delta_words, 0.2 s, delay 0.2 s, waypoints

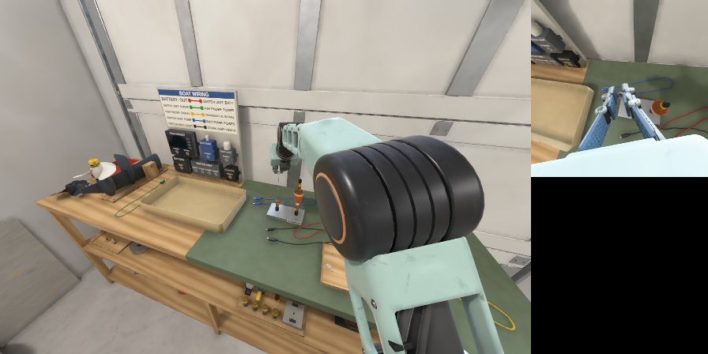R 56 365 652, -4 75 66, 100 0 7, 14. Camera 616, 0 53 85, 100 0 0

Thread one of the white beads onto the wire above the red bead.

R down 9 close 4
